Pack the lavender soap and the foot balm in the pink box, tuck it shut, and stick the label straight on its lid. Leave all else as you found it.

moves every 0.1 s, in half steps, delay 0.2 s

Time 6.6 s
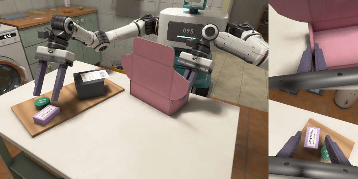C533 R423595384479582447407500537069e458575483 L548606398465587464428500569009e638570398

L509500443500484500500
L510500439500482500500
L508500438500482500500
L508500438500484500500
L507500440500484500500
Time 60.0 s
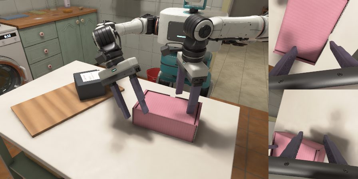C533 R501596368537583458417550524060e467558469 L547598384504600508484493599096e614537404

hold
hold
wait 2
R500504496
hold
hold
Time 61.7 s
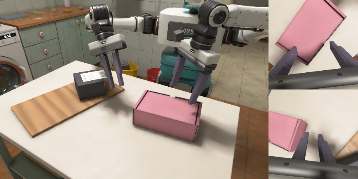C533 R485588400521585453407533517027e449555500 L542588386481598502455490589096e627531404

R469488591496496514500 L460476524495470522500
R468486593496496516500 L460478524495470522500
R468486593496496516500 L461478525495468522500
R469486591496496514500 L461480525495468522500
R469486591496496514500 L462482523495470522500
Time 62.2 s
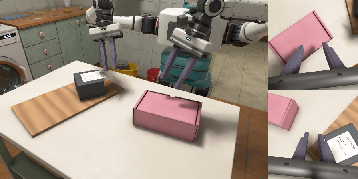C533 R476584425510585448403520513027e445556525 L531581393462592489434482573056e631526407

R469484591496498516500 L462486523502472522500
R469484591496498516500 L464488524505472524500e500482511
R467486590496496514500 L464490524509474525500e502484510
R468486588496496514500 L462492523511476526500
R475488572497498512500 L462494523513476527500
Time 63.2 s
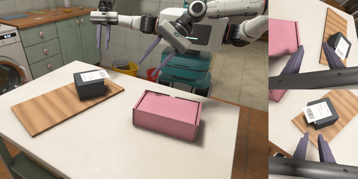C533 R464578463495582443400500509027e456563564 L510577407433570474426440529056e628518411

L437514554522480520500e437500511
L431518558523480518500e428506511
L426522563524482516500e420518510
L423524565524482516500e417526513
L422524567523482518500e416548509
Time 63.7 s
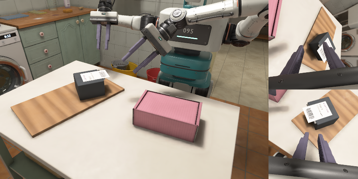C533 R464578462495582443400500509027e456563564 L492581423427563474435424502056e609520414

L426522563523484518500e421576497
L443520537520486515500e444580490
L463516511513490510500e468566489
R500500500 L483510499507494505500e486540492
L496502500503498503500e497514497
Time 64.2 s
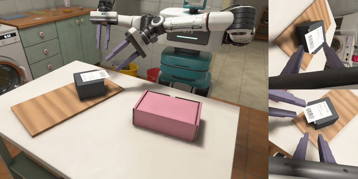C533 R464578462495582443400500509027e456563564 L475587435422558475446418478056e591537415

hold
hold
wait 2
R499498502
hold
hold
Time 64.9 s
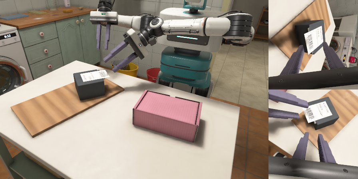C533 R464578462495582443400500509027e456563564 L474588436422557475448418477056e591539414

hold
L496504498
L491506496e493520497
L485510494e488530497
L481514494e487530499
L478516495e487530501
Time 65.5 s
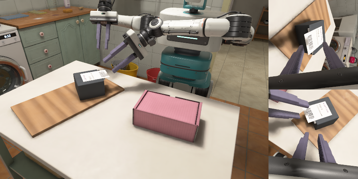C533 R464578463495582443400500509027e456563564 L473589435422557475448418477056e590542414

L481516494e487530501
L485512494e488524502
L488508497e491524501
L494504500
hold
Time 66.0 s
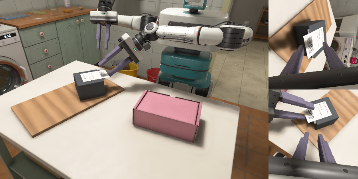C533 R464578463495582443400500509027e456563564 L468592433422557475448418477056e586550414

hold
L500500500500500500460
L500500500500500500460
L500500500500500500460
L500500500500500500460
R500500500 L497498497500500500471
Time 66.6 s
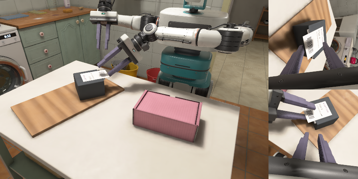C533 R464578463495582443400500509027e456563564 L467593433422557475448418477039e586550414

hold
hold
hold
hold
hold
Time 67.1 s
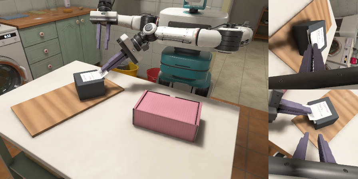C533 R464578463495582443400500509027e456563564 L467593433422557475447418477000e586550414

hold
hold
hold
hold
L501500503
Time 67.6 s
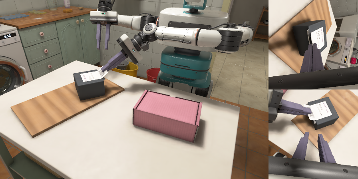C533 R464578463495582443400500509027e456563564 L467593433422557475447418477000e586550414

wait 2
L499492502
L497484501
L494470500
L490460498
L488450497499502502500
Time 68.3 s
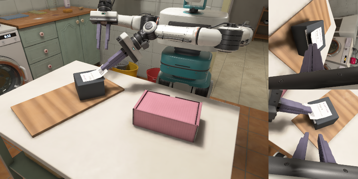C533 R464578463495582443400500509027e456563564 L467589433422557475447418477000e586549415

L489446495499504502500
L490438494500512500500e507472503
L497436492500518500500e519472495
L521448476498520499500
R501498498 L546468463497522501500
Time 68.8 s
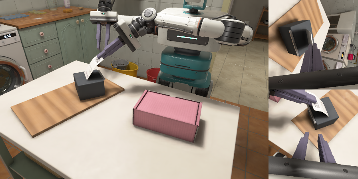C533 R464578463495582443400500509027e456563564 L464574432420557482446418481000e587542416

R508500486 L563484453499524502500
R519500469 L574496446500522500500
R533500447500496500500 L579498444500522500500
R543500429 L579500444500522500500
R546502420500496500500 L579502444500522500500
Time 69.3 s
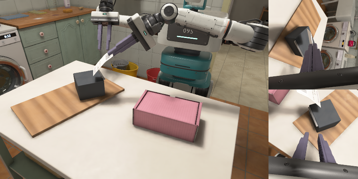C533 R469578454496582443400500507027e452561557 L484569417417556500444417495000e609547403

R547500418500494500500e475478399 L579504444498522499500
R550500417e482474404 L579506444498522499500
R550500417499496502500 L579510444499522497500
R549500419497494501500 L579512444499524497500
R547500418498494499500 L577514445498524499500
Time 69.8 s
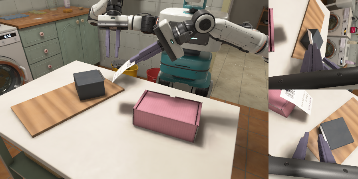C533 R481578433498582443400500503027e445554529 L504570403419557514443418506000e629557398

R547500418498496499500 L579518446498522499500
R549500419500496500500 L579518444500522500500
R549500419500494500500 L579518444500522500500
R546500421 L576520447498522499500
R538500435498496499500 L563516459498518499500
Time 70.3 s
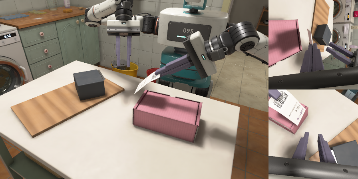C533 R494578410501583444400500498027e449550502 L525574387424557531446418518000e639565398

R527500455e518490462 L545510471498512499500
R514500478 L521506485498506499500
L506502496
hold
hold
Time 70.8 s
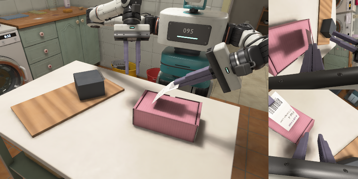C533 R500578399502582443400500496027e453548492 L536577380427557538448418525000e640566398

R500500500
hold
L498500499
hold
hold
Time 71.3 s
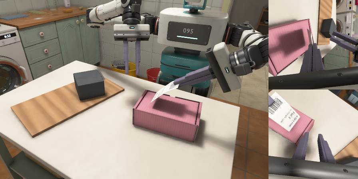C533 R500578399502582443400500496027e453548492 L536577380427557538448418525000e640566398

hold
R512506492 L498506499
R526512485500502500500 L498514499
R544524473500504500500 L499526497
R559532462500506500500 L503532497
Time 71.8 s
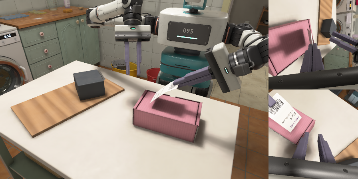C533 R503580398502582443400500497027e454548490 L535578380427557538448418525000e640566398

R568534457499508502500 L511532494
R567534459497508501500 L518530492
R564534461498506499500 L518530492
R558536465500504500500 L516532492
R545534475500502500500 L514534493
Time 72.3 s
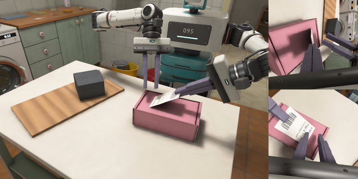C533 R520589387498582443400500503027e465549473 L538587378427557538448418525000e643571399

R528534485 L509534495
R514530493 L505528498
R505524498 L503520497
R502516501 L503512499
R499514502
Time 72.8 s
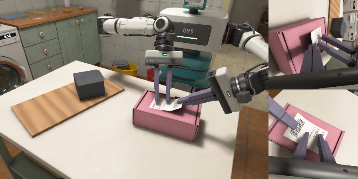C533 R527597383497582443400500504027e470553467 L541595377427557538448418525000e645575399

hold
hold
L498498499500500500511
hold
hold
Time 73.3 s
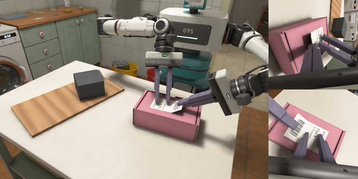C533 R527597383498581442400500504027e470553467 L541596377427558537448418525000e645575399

hold
hold
hold
hold
hold
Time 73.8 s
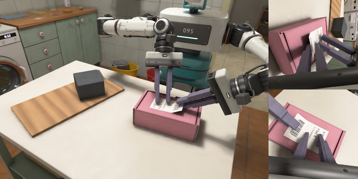C533 R527597383498581442400500504027e470553467 L541595377427557538448418525011e645575399

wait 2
L503500499
L508500497
R497512501 L516500494
L521500491
L524500488
L527500487
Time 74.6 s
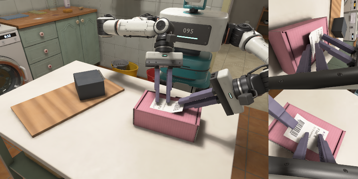C533 R527597383498581442400500504027e470553467 L543595376427558537448418525011e647575400

R497510501 L531494487
R497504501 L537482485
R503494499 L542470487
R508484497 L550464495
R518480492 L557460504500500500540
